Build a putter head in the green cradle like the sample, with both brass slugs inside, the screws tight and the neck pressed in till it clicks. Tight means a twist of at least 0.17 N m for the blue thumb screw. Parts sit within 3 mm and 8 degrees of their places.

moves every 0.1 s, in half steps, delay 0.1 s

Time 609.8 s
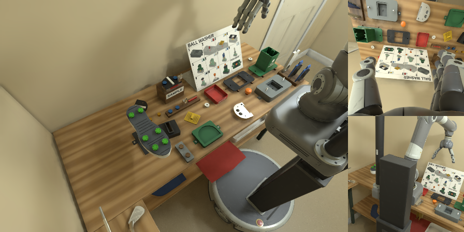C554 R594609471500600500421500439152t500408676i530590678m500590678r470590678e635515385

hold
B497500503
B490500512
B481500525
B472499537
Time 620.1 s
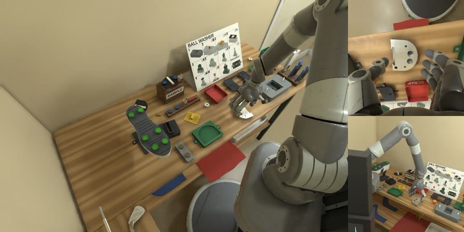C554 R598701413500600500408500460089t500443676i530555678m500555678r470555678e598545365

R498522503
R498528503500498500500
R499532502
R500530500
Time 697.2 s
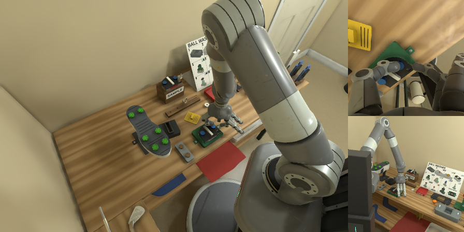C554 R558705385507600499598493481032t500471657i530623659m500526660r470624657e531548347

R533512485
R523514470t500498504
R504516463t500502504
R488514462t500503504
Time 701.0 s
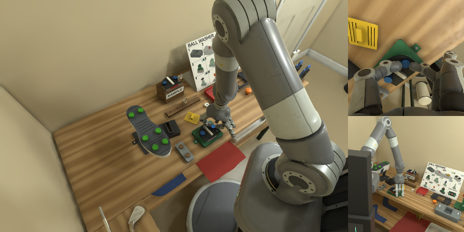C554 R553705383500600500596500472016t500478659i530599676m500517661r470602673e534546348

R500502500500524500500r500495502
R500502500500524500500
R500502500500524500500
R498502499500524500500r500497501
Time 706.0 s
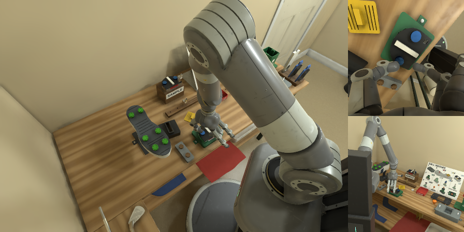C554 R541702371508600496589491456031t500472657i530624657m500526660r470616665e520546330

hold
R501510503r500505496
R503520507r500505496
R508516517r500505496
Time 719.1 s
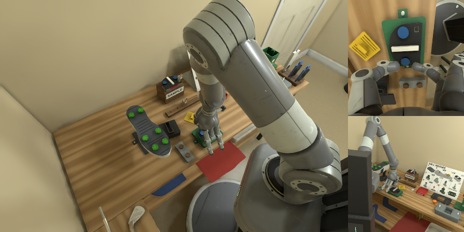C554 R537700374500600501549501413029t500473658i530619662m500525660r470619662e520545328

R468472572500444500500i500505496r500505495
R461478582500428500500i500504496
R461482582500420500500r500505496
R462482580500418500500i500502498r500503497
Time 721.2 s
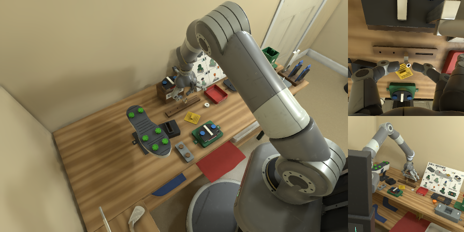C554 R515695427500600500583500556025t500474657i530624658m500522659r470624657e528559355

R503532499t500501501i500501499m500501501r500500499
R500528500500500500500
R500520500m500502501r500503497
R500514500i500503498
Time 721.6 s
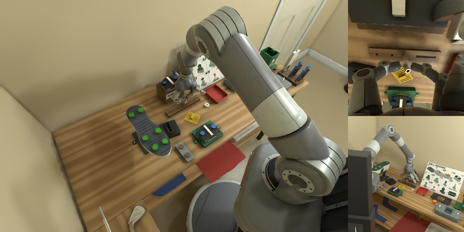C554 R515702427500600500583500556024t500475658i530622659m500522660r470620661e527563358

hold
Ri500502498
Rr500505496
hold
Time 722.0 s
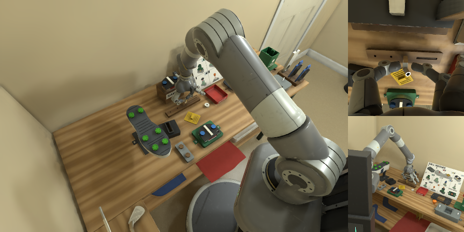C554 R515703427500600500583500556024t500475658i530625657m500523660r470622660e527564358

Rt500505499m500496500r500502498
Rm500495500
Rm500495500
Rt500503500m500495500
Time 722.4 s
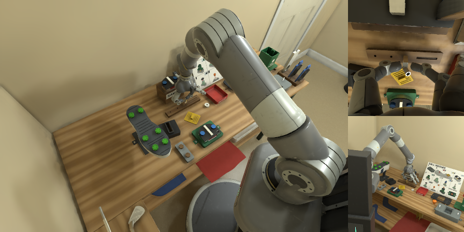C554 R515703427500600500583500556017t500479658i530625657m500519660r470625657e527564358

Rt500503500m500495500
Rt500503500m500495500
Rt500504500m500495500
Rt500504500m500495500
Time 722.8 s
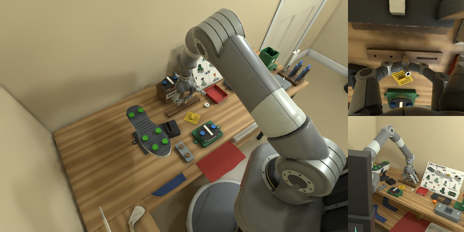C554 R515703427500600500583500556008t500482658i530625657m500513660r470625657e527563358

Rt500501500m500499500
Rt500502498i500498502m500495497r500498502
R500500500i500495504r500495504
R500486500t500503498i500495505m500494497r500495504
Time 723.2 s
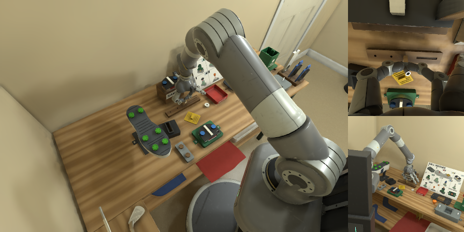C554 R515703427500600500583500556006t500483658i530623659m500512660r470623659e527563358

R502468497t500504498i500495504r500495504
R514454478i500494504m500493497r500494505
R528452459t500505497i500495504r500493505
R545460434i500494504m500492496r500494504
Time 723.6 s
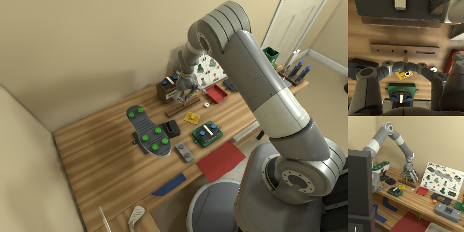C554 R519694422500600500583500556006t500483658i530616664m500511660r470615665e530555353

R559472412t500506497i500494504m500491495r500496503
R567478403t500507497m500490495r500496503
R567480403t500507496i500495503m500489494r500495503
R569482404
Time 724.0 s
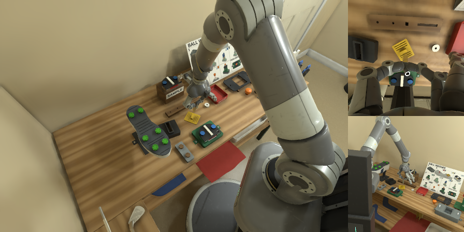C554 R533688402499600501583500556005t500483658i530610668m500512660r470610669e538539343

R569482407t500508495i500495503m500488493r500496502
R576486411i500496503m500487493r500496502
R579492417t500509495i500496503m500486492r500496502
R577502437i500496502r500496502
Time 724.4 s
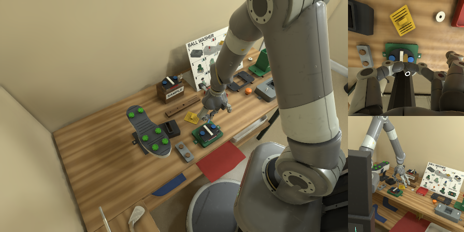C554 R550685382499600501583500556005t500483658i530605671m500511660r470604671e550529335

R567510457t500510494i500496502m500485491r500496502
R546516475i500496502m500484491r500496502
R525518487t500511493i500496502m500483490r500496502
R510512495i500496502r500496502
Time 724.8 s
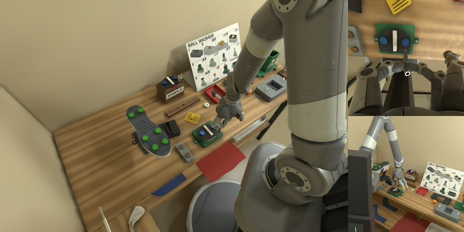C554 R560688375499600500583500556005t500483659i530600674m500511661r470600673e556528338

R503504499i500496502m500483489r500496502
hold
hold
Ri500498501r500498501
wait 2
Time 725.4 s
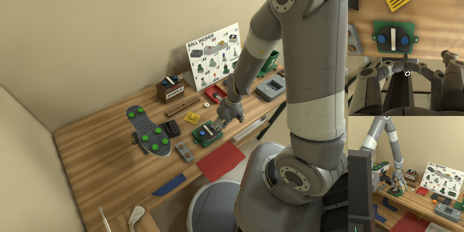C554 R561689375500600500583500556005t500483659i530596676m500511660r470595676e556528338

R498504503
R495508509499502502500
R493514512
R493518512498500503500
R496516507
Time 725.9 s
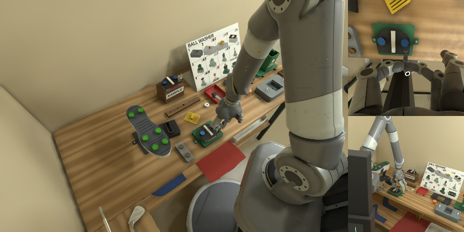C554 R559691377499600499583501556005t500483659i530595676m500511660r470595676e556530343

R498510503
hold
R500500500
hold
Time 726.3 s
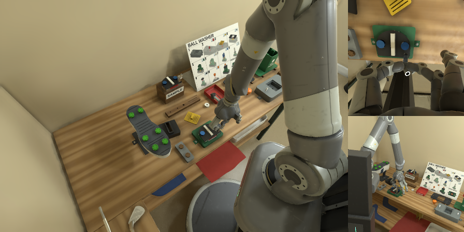C554 R559693377498600498583503556005t500483659i530595676m500511660r470595676e556531344

hold
R500500500
R500504500
R500510500
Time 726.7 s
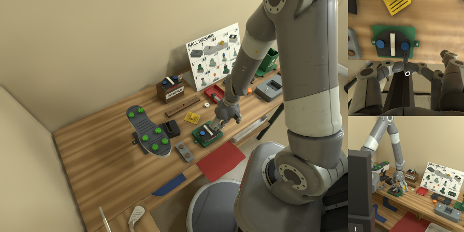C554 R559693377498600499583503556005t500483659i530595676m500511660r470595676e556532345

R500512500
R500510500
R500510500
R500510500
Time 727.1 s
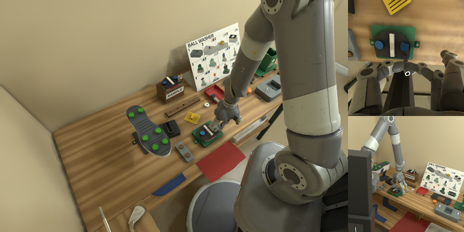C554 R559696377498600498583503556005t500483659i530595676m500511660r470595676e556533347

R500510500
R500510500
R501514498
R501518498
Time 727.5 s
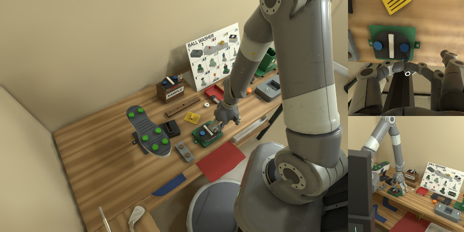C554 R559697377498600499583503556006t500483658i530595676m500512660r470595676e557534349

R501520498
R501522498
R500500500500500500500
hold
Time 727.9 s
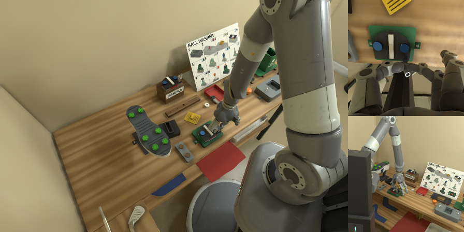C554 R559698378498600499583503556006t500482657i530595676m500512659r470595676e557534349

hold
hold
hold
hold
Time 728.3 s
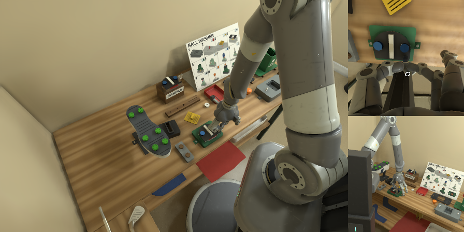C554 R559698378498600499583503556006t500483658i530595676m500512660r470595676e557534349

R501496498
R501492498
hold
hold
hold
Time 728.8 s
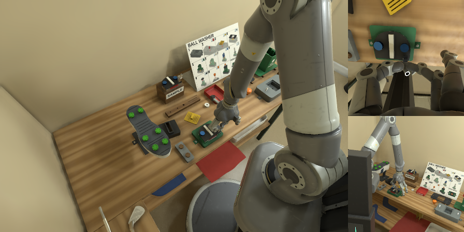C554 R559697377498600499583503556005t500483658i530595676m500511660r470595676e557534348

R500500500
hold
hold
hold
R500500500
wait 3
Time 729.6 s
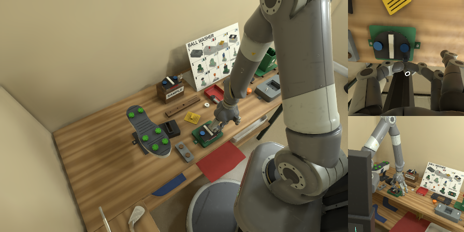C554 R559697378498600499583503556006t500482658i530595676m500511660r470595676e557534349

Rt500508495m500487492
Rt500502499m500496498
Rt500499500m500501500
Rt500497500m500503500
Rt500496500m500504500
Rt500495500i500502499m500506500r500502499
Rt500489500i500515492m500513500r500514493
Ri500517491m500513500r500520489
Rt500493500i500516490r500519488
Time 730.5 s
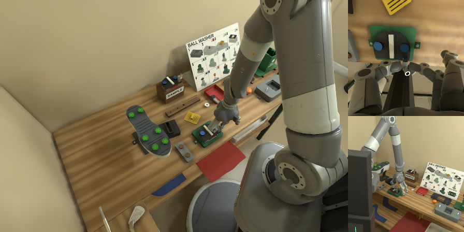C554 R559697378498600499583503556023t500475658i530603672m500521660r470603672e557534349

Ri500513490m500504500r500515489
Rt500499500i500511491r500511492
Ri500510492r500507494
hold
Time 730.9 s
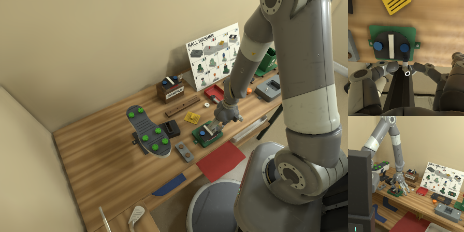C554 R559697378498600499583503556034t500470658i530620661m500527660r470622659e557534349

hold
R500496500r500501499
R501480498
R501460498
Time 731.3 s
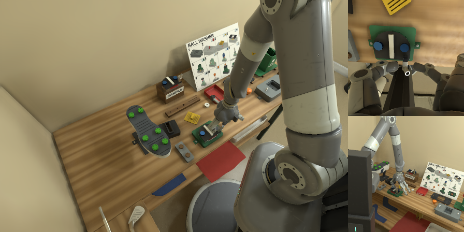C554 R559696378498600499583503556034t500470658i530624657m500527660r470624657e557533347

R501436498
R500422500
R500418500
R500424500
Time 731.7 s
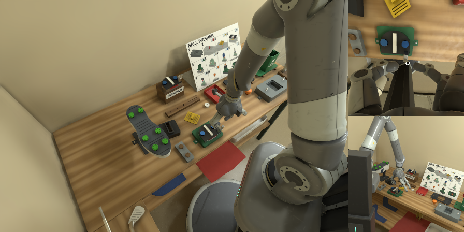C554 R559682377497600499583503556034t500470658i530624657m500527660r470624657e558523330

R500444500
R500466500
R500484500
hold
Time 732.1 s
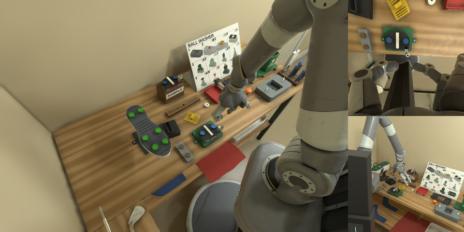C554 R559671377497600499583503556034t500470658i530624657m500527660r470624657e562519322

hold
hold
hold
hold
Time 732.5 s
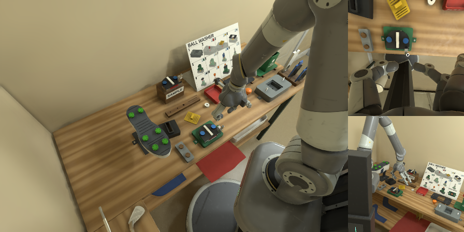C554 R559670377498600499583503556034t500470658i530624657m500527660r470624657e562520322

hold
hold
hold
hold
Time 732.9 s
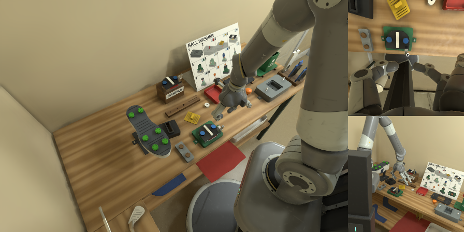C554 R559670377498600499583503556034t500470658i530624657m500527660r470624657e562520322

hold
hold
hold
hold
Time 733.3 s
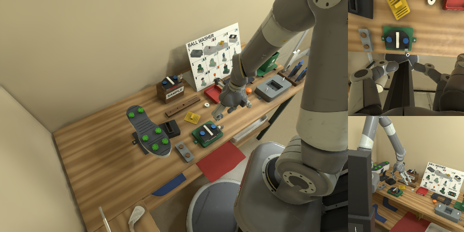C554 R559670377498600499583503556034t500470658i530624657m500527660r470624657e562520322

done
